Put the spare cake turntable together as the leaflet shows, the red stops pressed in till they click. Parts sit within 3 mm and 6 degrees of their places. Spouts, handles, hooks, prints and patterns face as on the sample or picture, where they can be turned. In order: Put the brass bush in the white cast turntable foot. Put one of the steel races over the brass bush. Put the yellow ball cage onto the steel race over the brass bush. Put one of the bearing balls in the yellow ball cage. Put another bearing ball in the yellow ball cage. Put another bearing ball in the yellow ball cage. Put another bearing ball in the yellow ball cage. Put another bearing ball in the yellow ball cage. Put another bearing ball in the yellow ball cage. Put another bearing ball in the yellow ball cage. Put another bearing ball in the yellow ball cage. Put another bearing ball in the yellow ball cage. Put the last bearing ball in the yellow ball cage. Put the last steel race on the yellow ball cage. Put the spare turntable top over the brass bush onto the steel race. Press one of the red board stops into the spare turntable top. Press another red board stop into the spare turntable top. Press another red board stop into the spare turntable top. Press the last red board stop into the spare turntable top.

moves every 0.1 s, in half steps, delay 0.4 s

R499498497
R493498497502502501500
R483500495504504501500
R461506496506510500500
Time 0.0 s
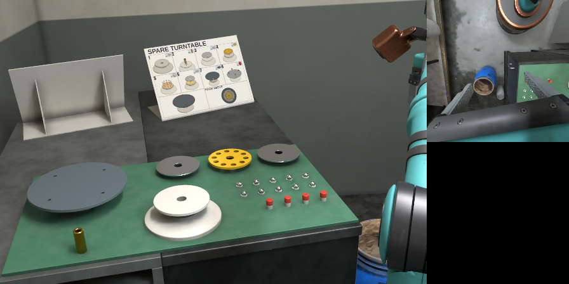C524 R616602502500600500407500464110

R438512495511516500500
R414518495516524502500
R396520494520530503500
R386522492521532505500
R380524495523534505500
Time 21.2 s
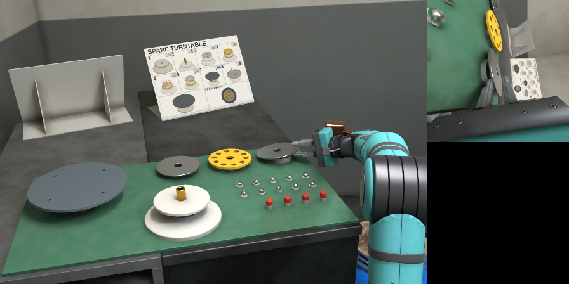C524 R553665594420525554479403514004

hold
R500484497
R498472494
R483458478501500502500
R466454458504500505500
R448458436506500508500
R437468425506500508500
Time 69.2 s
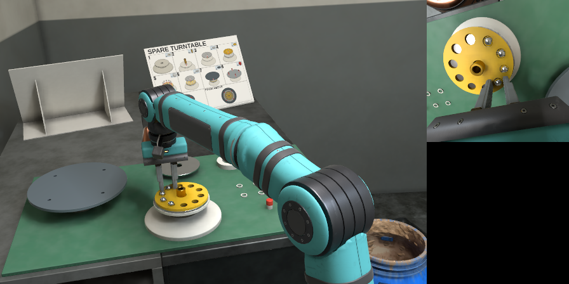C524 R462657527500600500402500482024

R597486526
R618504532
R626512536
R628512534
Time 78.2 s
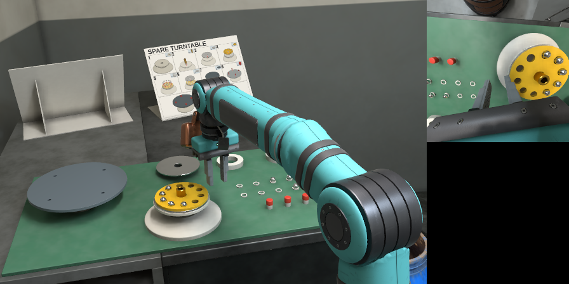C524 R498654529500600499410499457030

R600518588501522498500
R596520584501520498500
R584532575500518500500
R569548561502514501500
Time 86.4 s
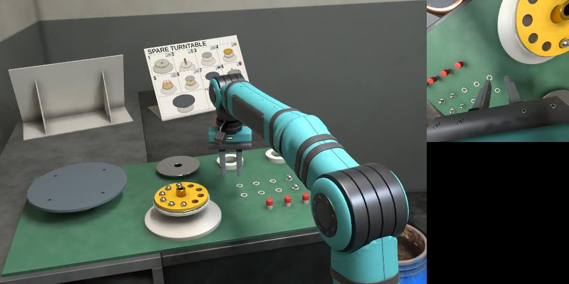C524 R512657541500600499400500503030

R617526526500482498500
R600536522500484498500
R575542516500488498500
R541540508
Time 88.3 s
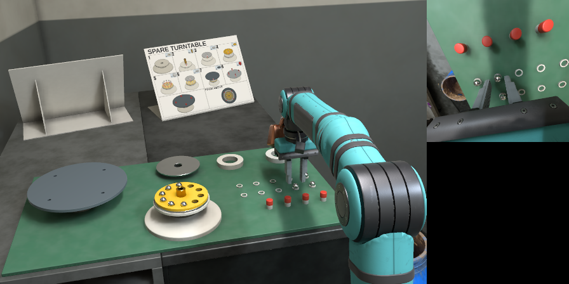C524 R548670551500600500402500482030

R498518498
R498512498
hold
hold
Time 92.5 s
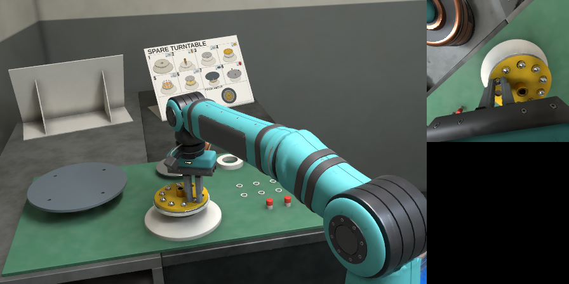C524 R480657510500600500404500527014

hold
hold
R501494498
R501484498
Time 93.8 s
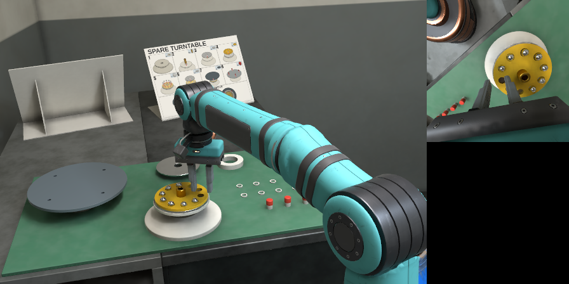C524 R488652517500600500402500521030

R606518585500478500500
R605520586500480498500
R606518586502480498500
R607520583502480498500
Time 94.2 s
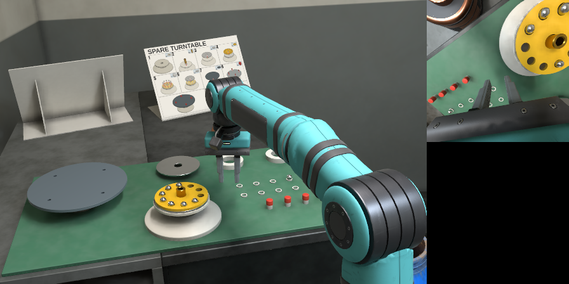C524 R506655531500600500400500509030

R605518582502480500500
R600522579500480500500
R589530571500482500500
R576540559500484498500
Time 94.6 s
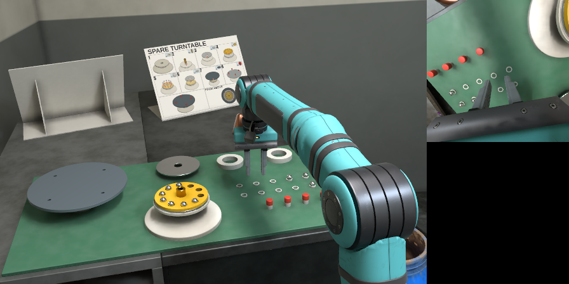C524 R527659549500600500400500495030

R549542537
R523536518
R506522503
hold
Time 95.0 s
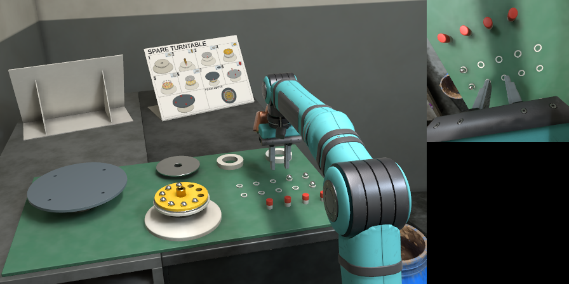C524 R542664560499600499401499485030

hold
hold
hold
hold
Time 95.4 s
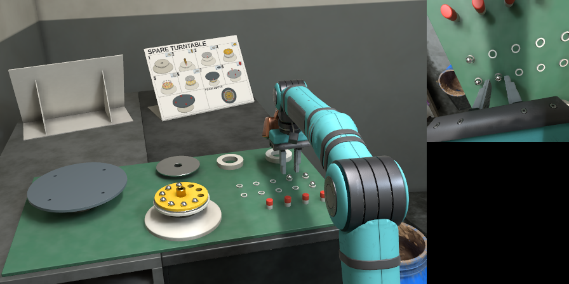C524 R546670564500600500402500482030

hold
R494496497
hold
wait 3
R498506498
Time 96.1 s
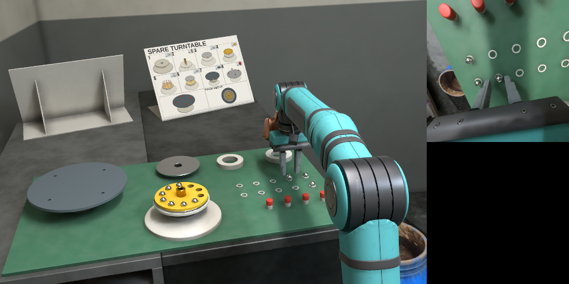C524 R546670564500600500402500482030

R499512496
R499518496
R500518498
R500512498
hold
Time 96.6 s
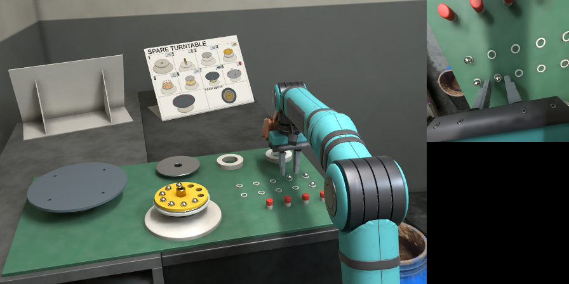C524 R546671564500600500402500482030

hold
R499496496500500500470
R498498498
R498498498
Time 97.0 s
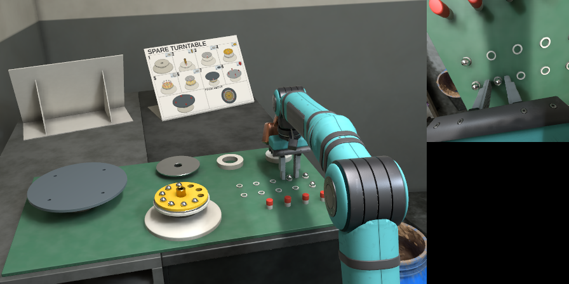C524 R546674564500600500402500482030

hold
R498496498
R495488495502498500500
R487476492
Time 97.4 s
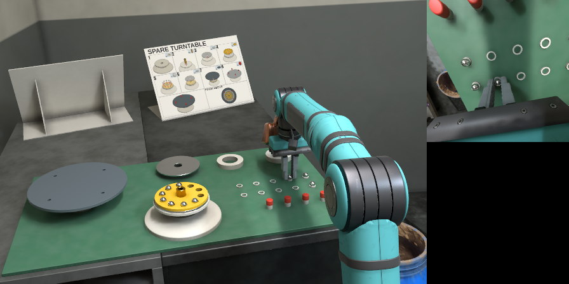C524 R546674564500600500402500482014

R463464479502494500500
R435460467500488500500
R409458454500482500500
R395458446500480500500
R387460441500480500500
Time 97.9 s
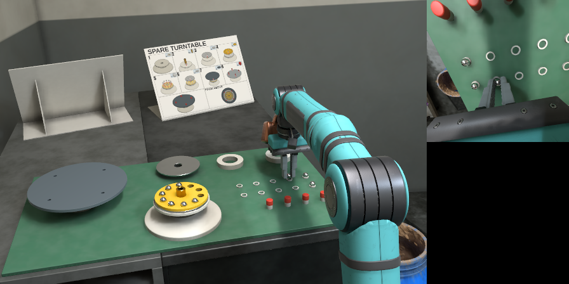C524 R544671563500600500402500481014

R384462440499480502500
R383462440499478502500
R385462441499478502500
R384462440500478500500
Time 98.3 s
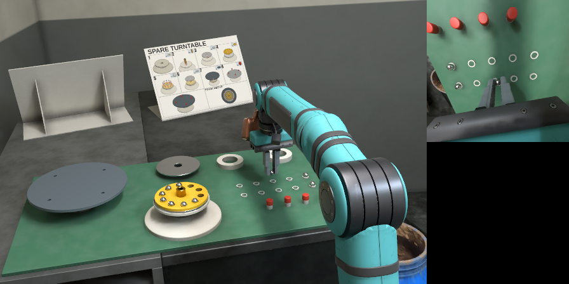C524 R527664555500600500405501470014

R384464442500478500500
R384462441499478502500
R386464442499480502500
R390470444499480502500
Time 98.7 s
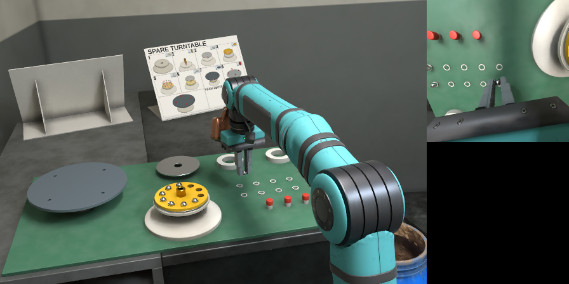C524 R507658545500600500409500458014

R399480447500482500500
R422504458500486500500
R450526474499490502500
R478532487
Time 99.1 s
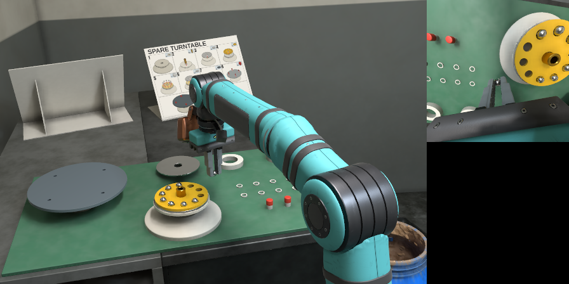C524 R487652535500600500415500447014

R494526495
hold
hold
hold
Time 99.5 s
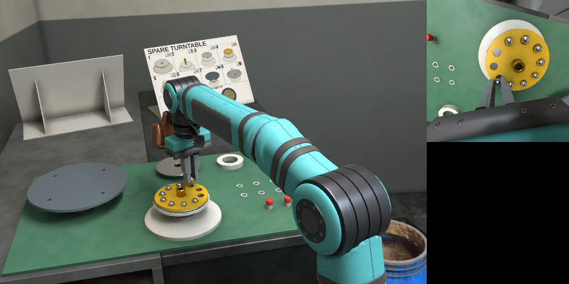C524 R476655530500600500420500441014

R501498498
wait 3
R503498500
R504498501
hold
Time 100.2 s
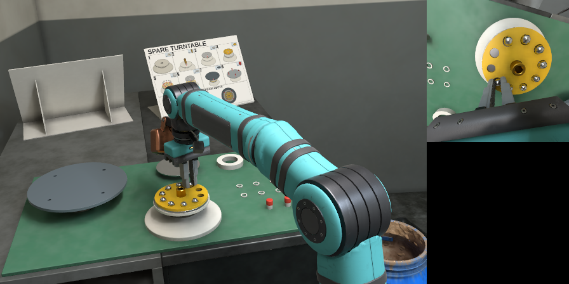C524 R476657529500600500420500440014

hold
hold
R502498497500500500510
hold
hold
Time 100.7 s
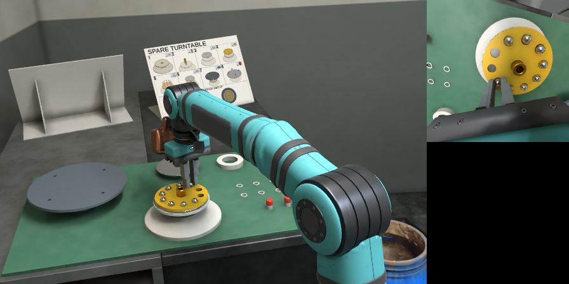C524 R476657530500600500420500441014

R501496498
R501494498
R503484500
R509474502500502500506
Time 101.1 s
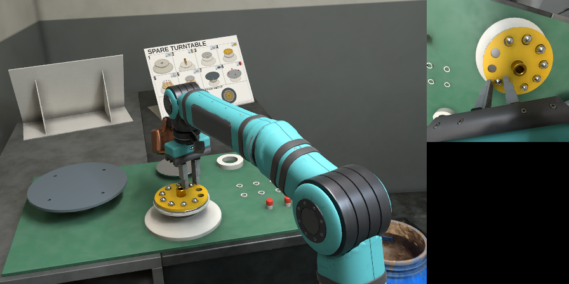C524 R476657529500600500420500441024

R540476510500506500500
R576486519500512500500
R609498527500516500500
R626504532500520500500
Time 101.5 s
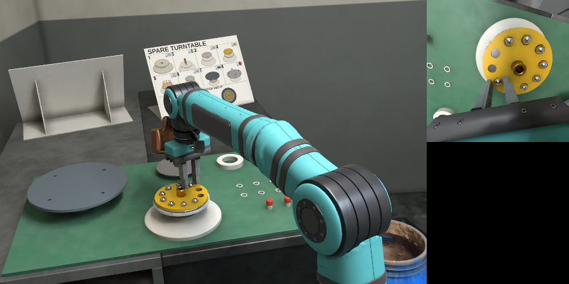C524 R477655530500600500420500441030

R633508534501520498500
R635508536501520498500
R637508534501520498500
R636508534500520500500
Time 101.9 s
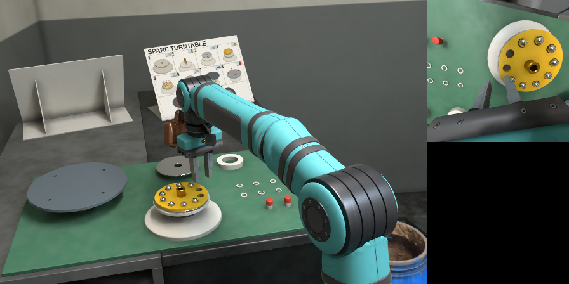C524 R489654533500600500416499446030

R636508536500520500500
R636508535501520498500
R634510537501522498500
R633508534501522498500
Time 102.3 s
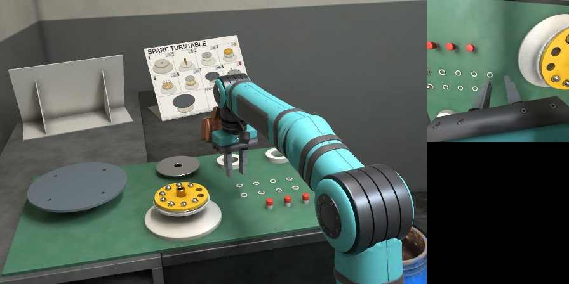C524 R516656540500600500409499459030

R630512534501520498500
R624516532501518498500
R607534527501516498500
R582550520500512498500
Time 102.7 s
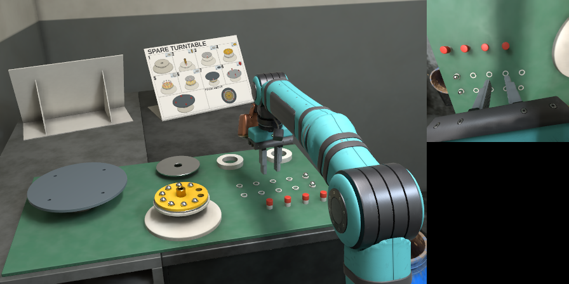C524 R536658546499600500405499469030

R549554511
R522544504
R504524499
R498508498502500500500
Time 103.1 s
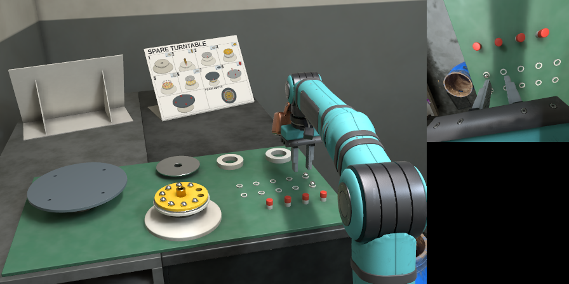C524 R557662552499600500402499480030

hold
hold
hold
R498498498
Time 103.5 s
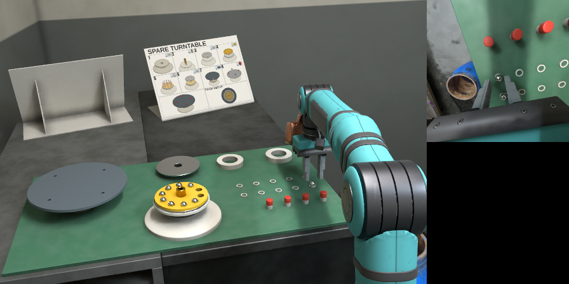C524 R561670553500600500402500481030

hold
R496498497
hold
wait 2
R498504498
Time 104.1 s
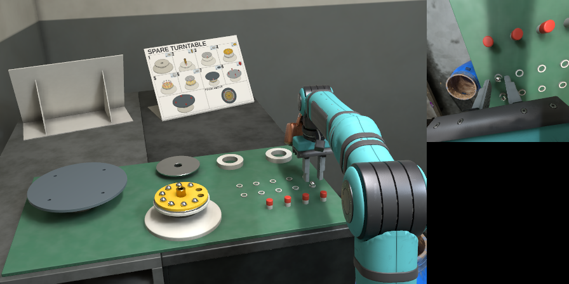C524 R561670553500600500402500482030

R498512498
R498518498
R498518498
R498512498
hold
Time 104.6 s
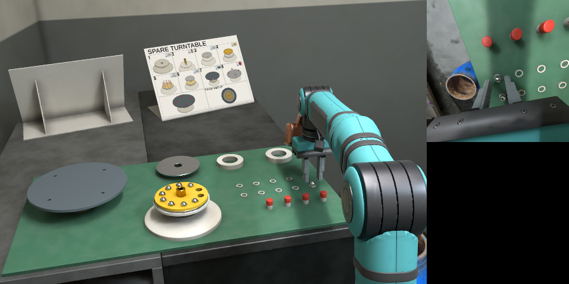C524 R561671553500600500402500481030

hold
R499496496500500500470
hold
hold
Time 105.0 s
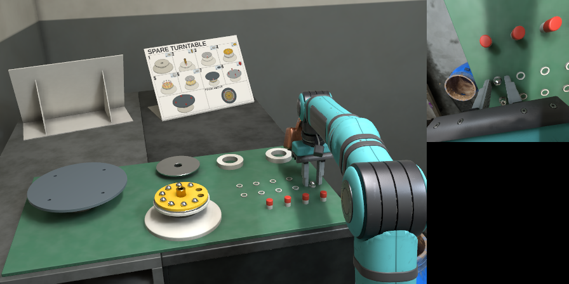C524 R561674553500600500402500481030

hold
R498496498
R498486498
R495474495
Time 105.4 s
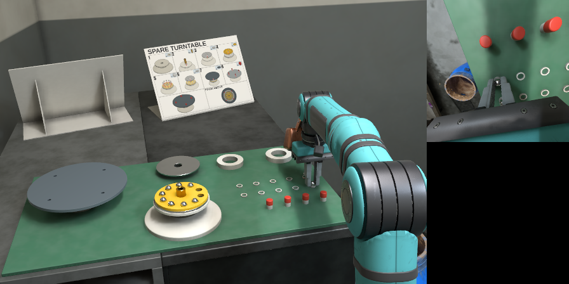C524 R561674553500600500402500482014

R476460487
R450452476
R420454463
R399460450
R390470447
R386472444
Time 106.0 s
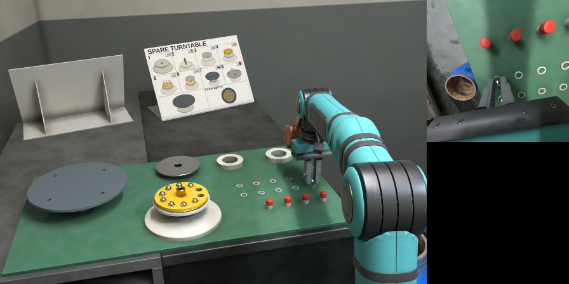C524 R557669551500600500402500481014

R384476444
R384476444
R384476444
R384476446
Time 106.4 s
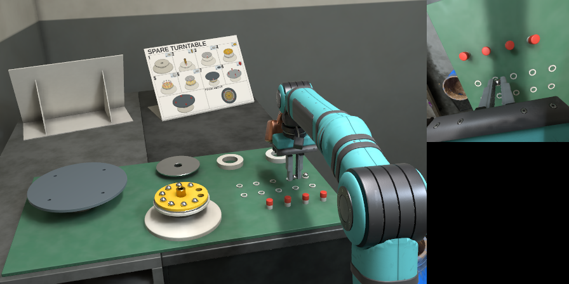C524 R542663544500600500402500481014

R384474446
R384474444
R386474444
R388476446
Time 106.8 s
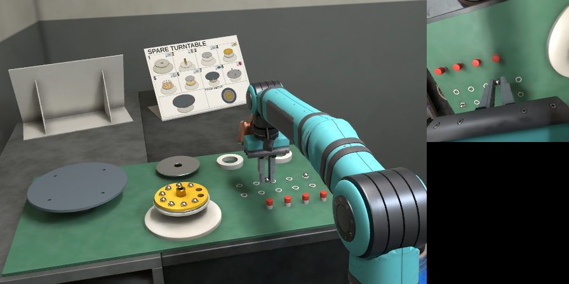C524 R522660535500600500402500481014

R392480449
R399486452
R420498460
R446512473
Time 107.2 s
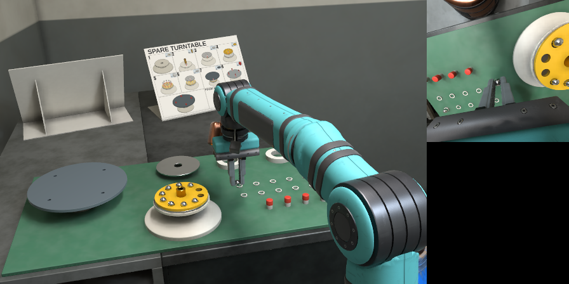C524 R502656525500600500402500481014

R472520485
R489518494
R498510498
hold
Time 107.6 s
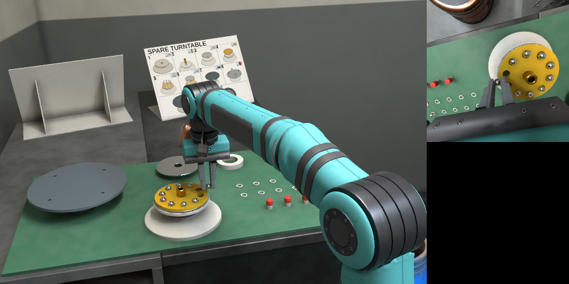C524 R485654518500600500402500481014

R502500498
hold
hold
hold
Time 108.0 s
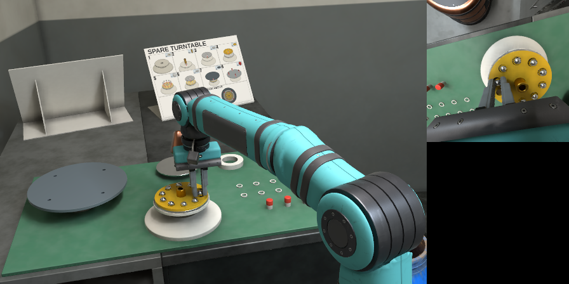C524 R483657517500600500402500482014

hold
R504496499
hold
hold
R502498498
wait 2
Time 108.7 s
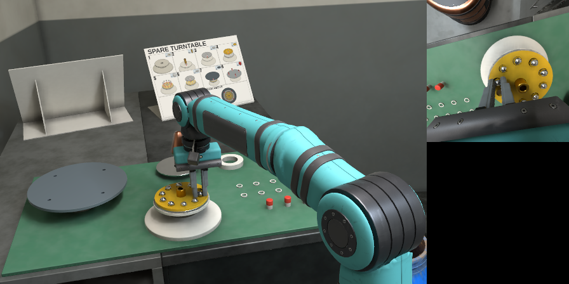C524 R483657517500600500402500482014

R502498498500500500510
hold
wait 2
R502490498
R502478500
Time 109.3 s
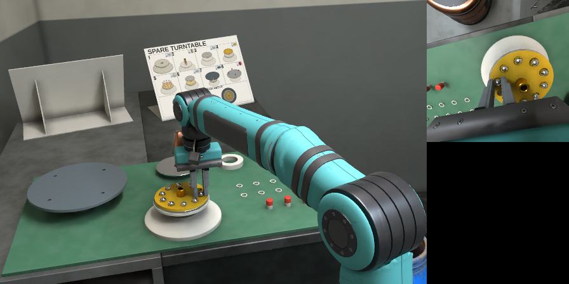C524 R483657517500600500402500482024

R520474512500500500506
R549482530
R580496550
R602506564
R613510572
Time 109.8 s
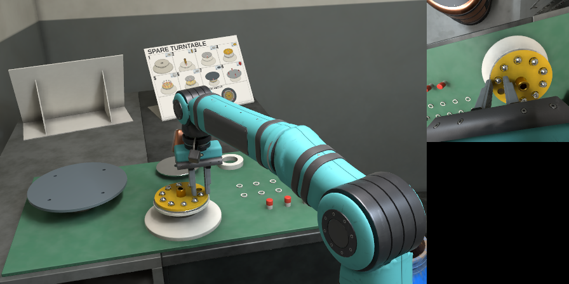C524 R484655517500600500402500481029

R616512575
R618512575
R616514575
R616514575
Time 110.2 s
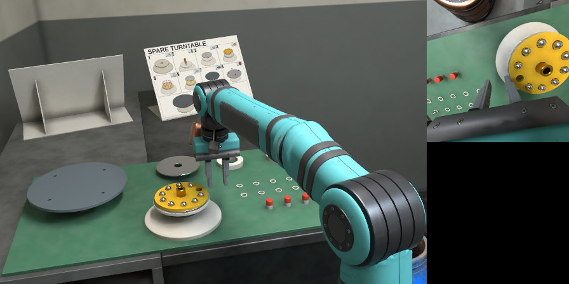C524 R502656529499600499402499482030

R616512575
R616512575
R616512575
R615512572
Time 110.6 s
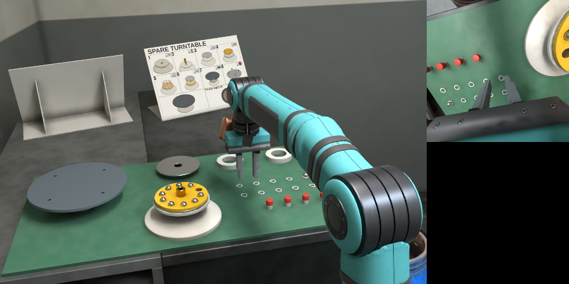C524 R519658541499600499402499482030

R615514572
R606522567
R595532560
R569540543
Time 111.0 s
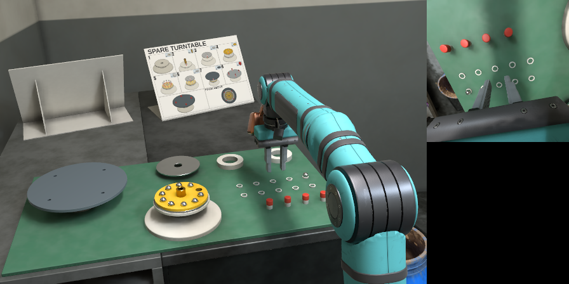C524 R540661554499600499402499482030

R540538524
R515528507
R502514500
hold
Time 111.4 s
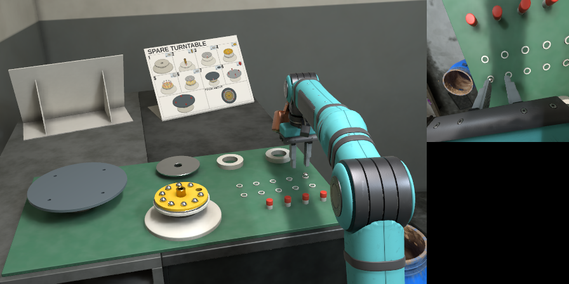C524 R557666565499600500402499482030

hold
hold
hold
hold
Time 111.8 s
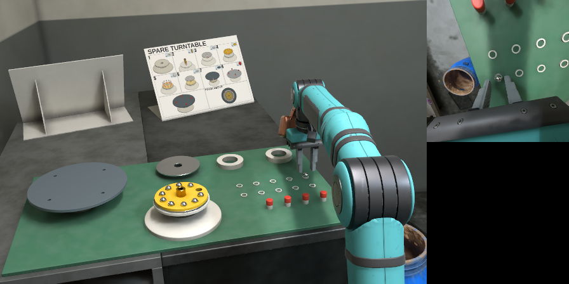C524 R559670566500600500402500481030

R499496496
R497496495
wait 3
R498504498
R498512498
R498518498
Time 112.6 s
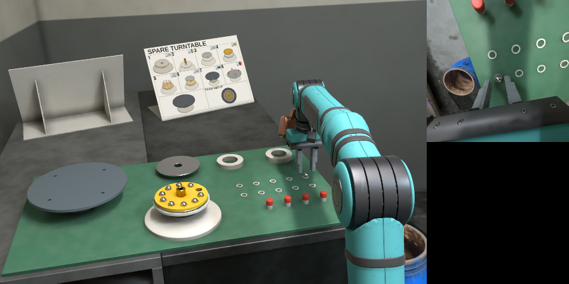C524 R558670566500600500402500482030

R498518498
R498512498
hold
hold
R498496498500500500470
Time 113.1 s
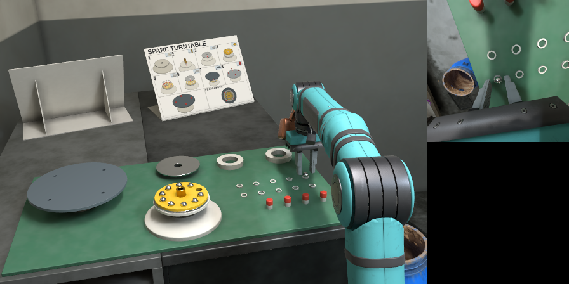C524 R558672566500600500402500482030

hold
hold
hold
R499496496
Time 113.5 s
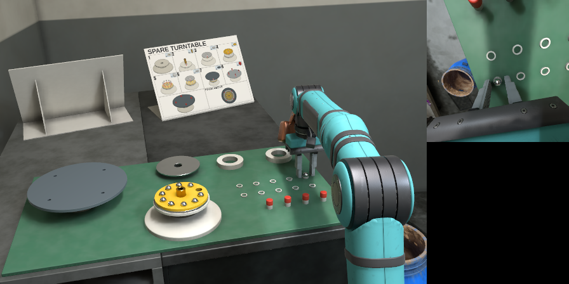C524 R558674566500600500402500482015

R497488495
R489478492
R467468480
R441464467
R413464451
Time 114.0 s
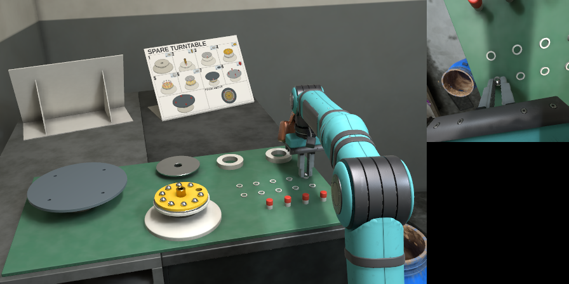C524 R558674566500600500402500482014

R399468442
R391470439
R390470437
R389470439
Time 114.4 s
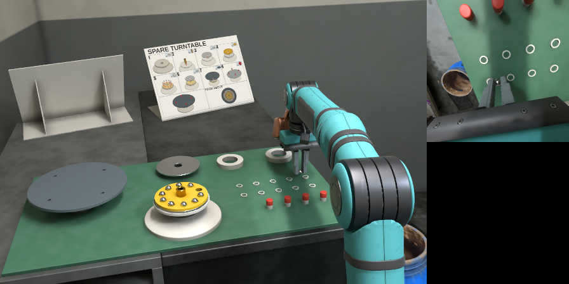C524 R550668562500600500402500482014

R390472437
R390472437
R390472437
R390472437
